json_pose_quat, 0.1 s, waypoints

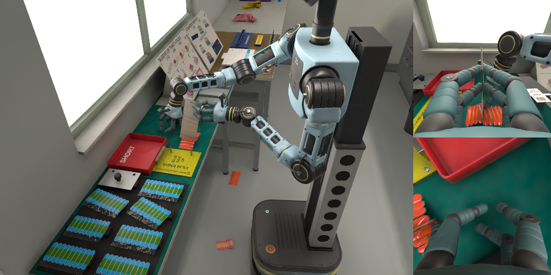R 634 -94 818, 25 18 -95, 77 -63 9, 12, tips 18 2 126, 19 30 131, -19 -4 121, -19 -82 123. L 492 -22 981, 97 -23 -2, -23 -97 1, 0, tips 19 6 130, 19 -5 130, -19 -3 130, -19 8 130. Base. Camera 335 1083 1675, 9 -79 -60, -100 -8 -3
{"right": {"position": [0.634, -0.094, 0.818], "rotation": [0.027, -0.889, -0.430, -0.156], "gripper": 0.012, "thumb": [0.018, 0.002, 0.126], "index": [0.019, 0.030, 0.131], "middle": [-0.019, -0.004, 0.121], "ring": [-0.019, -0.082, 0.123]}, "left": {"position": [0.492, -0.022, 0.981], "rotation": [0.083, 0.709, -0.081, 0.695], "gripper": 0.000, "thumb": [0.019, 0.006, 0.130], "index": [0.019, -0.005, 0.130], "middle": [-0.019, -0.003, 0.130], "ring": [-0.019, 0.008, 0.130]}, "base": [0.000, 0.000, 0.000]}

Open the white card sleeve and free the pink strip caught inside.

{"right": {"position": [0.633, -0.093, 0.822], "rotation": [0.014, -0.890, -0.423, -0.168], "gripper": 0.011, "middle": [-0.019, -0.005, 0.121], "ring": [-0.019, -0.074, 0.128]}, "left": {"position": [0.493, -0.022, 0.981], "rotation": [0.083, 0.708, -0.081, 0.696], "thumb": [0.019, -0.020, 0.112], "index": [0.019, 0.034, 0.094], "middle": [-0.019, 0.032, 0.100], "ring": [-0.019, -0.032, 0.096]}}
